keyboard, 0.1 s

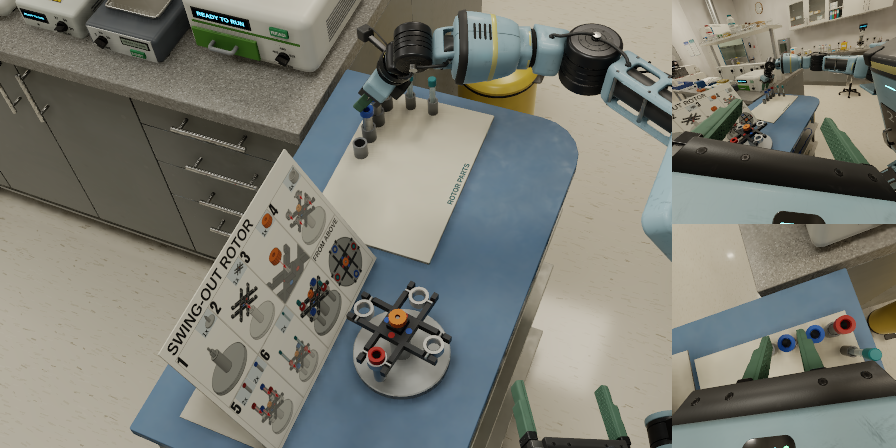R -83 1270 1221, -47 84 27, 50 1 87, 35. L 172 1070 482, -10 7 99, 92 37 7, 110. Base. Camera 2296, -9 81 58, 99 11 0

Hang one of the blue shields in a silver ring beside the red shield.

R> f7
